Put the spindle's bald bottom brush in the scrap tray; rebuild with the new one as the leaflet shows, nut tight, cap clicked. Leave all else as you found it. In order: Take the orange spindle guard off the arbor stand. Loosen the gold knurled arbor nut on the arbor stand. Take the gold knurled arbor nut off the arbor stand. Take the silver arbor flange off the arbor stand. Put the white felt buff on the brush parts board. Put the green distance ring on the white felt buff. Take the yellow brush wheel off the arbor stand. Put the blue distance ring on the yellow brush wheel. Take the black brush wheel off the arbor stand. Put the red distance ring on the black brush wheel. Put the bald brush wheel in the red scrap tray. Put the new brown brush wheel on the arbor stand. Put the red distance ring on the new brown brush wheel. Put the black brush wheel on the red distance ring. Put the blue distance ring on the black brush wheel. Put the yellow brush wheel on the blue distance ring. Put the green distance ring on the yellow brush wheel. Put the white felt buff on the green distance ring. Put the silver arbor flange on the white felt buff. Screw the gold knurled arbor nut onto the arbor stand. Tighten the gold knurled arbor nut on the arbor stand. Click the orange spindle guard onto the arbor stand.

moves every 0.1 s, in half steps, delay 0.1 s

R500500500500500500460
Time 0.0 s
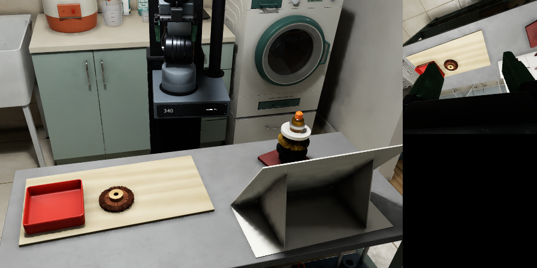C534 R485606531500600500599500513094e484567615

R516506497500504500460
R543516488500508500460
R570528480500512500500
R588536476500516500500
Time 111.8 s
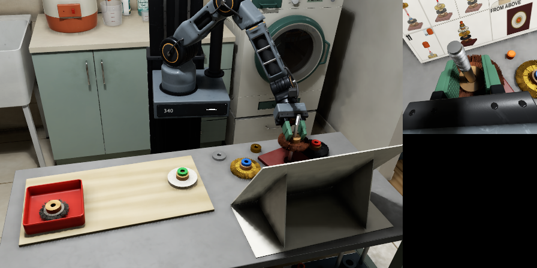C534 R583673503514542410401500485036e529589578

R498562501
R500538500
R500516500
hold
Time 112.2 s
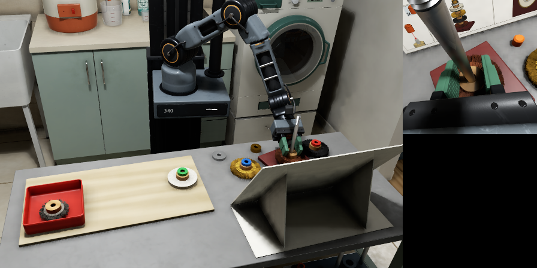C534 R583686503514542410401500485036e535597574

hold
R500500500501500502520
hold
hold
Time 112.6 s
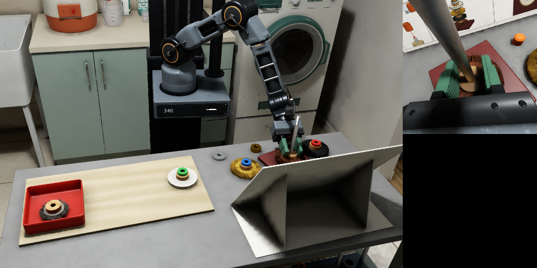C534 R583687503514542410401500485038e535597574

hold
hold
hold
R498488510
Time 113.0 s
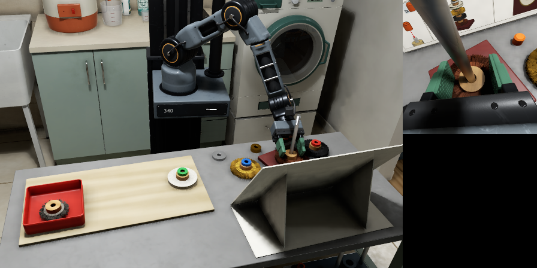C534 R583687503514542410401500485056e535597574

R496466524
R497454550500498500500
R502462579
R523478591500496500500
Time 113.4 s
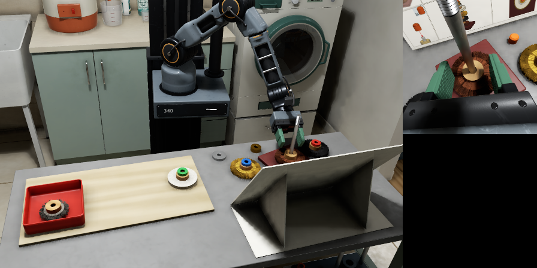C534 R582680511514542410401500484056e533592579

R552490586500492500500
R576502568500486500500
R593514547500480500500
R593520524500476500500
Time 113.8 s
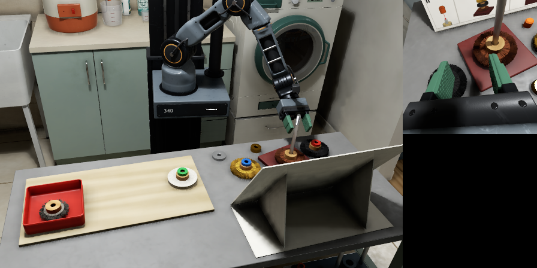C534 R594679527521542412403500477056e535590588

R584522505502474499500
R559516494502480499500
R526508494500490500500
R505502497
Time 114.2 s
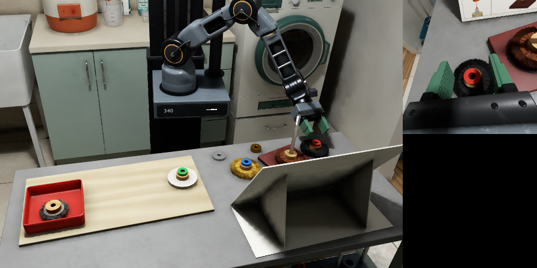C534 R609683529534542416407500462056e542596588

hold
hold
R503514492
R507530486
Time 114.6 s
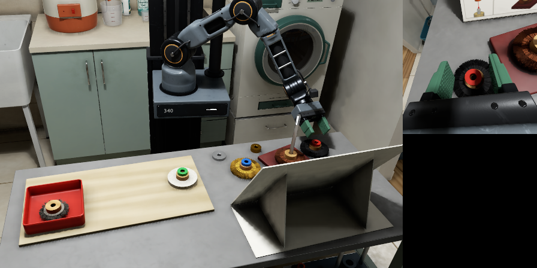C534 R609683528535542416408500462056e542597588

R507536486
R505530491
R500518496
hold
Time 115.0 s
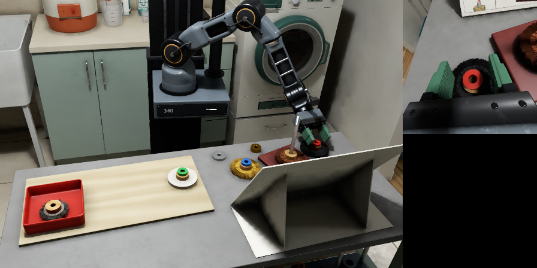C534 R611690526535542416408500462056e545602586

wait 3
R500500500500500500460
R500500500500500500460
R500500500500500500460
hold
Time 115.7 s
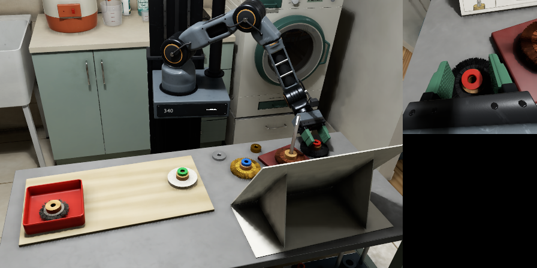C534 R611690526535542416408500462053e545602585

R500500500500500500460
R500500500500500500461
hold
hold
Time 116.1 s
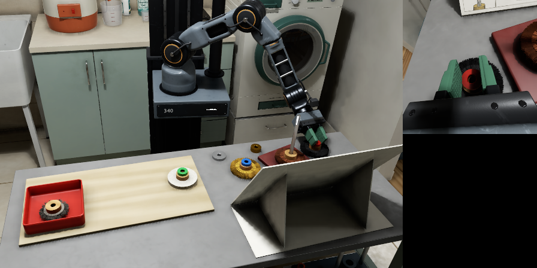C534 R611690526535542416408500462028e545603585

R500494500
R497466499
R494436496500502500500
R483410488500506500500
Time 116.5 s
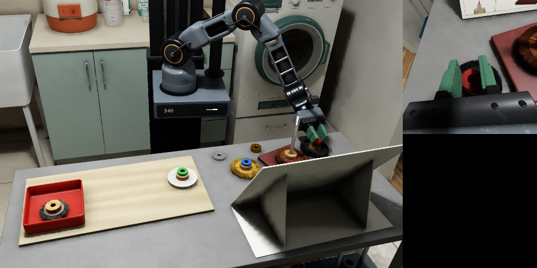C534 R610685526535542416408500462028e544601586

R475400479500510500500
R467394472500514500500
R461396470500516500500
R457398465500518500500
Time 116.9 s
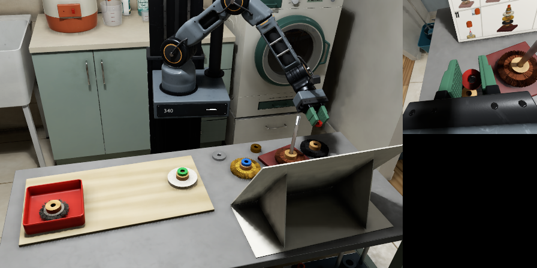C534 R604664521528542414405500469028e534589588

R453406460500518500500
R439426451500516500500
R428448441500512500500
R428476441500510500500
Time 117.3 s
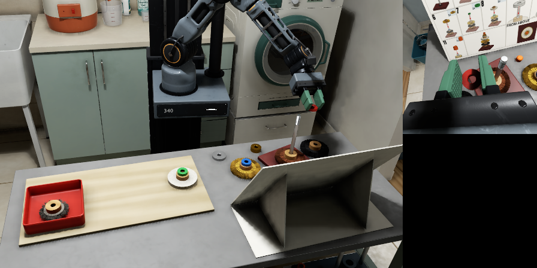C534 R593647512518542411402500481028e523580589

R438496449
R464504471498504501500
hold
hold
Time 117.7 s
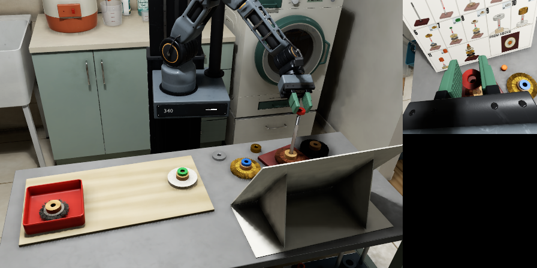C534 R582645503514542410401500485028e517578587

R501500502
hold
R500506500
R500514500
R500520500
